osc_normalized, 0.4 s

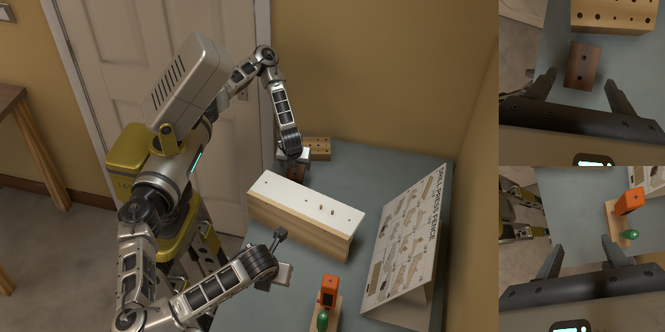R 390 -242 318, 0 42 -91, 100 0 0, 64. L 307 356 73, -2 35 -94, 100 5 0, 82. Base. Camera 598 -909 1445, -24 65 -73, 96 29 -5

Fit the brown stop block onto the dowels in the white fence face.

[0.000, 0.000, 0.000, 0.000, 0.000, 0.000, -0.16, -0.002, 0.079, -0.241, -0.001, 0.002, 0.018, -0.48, 0.000, 0.000, 0.000]
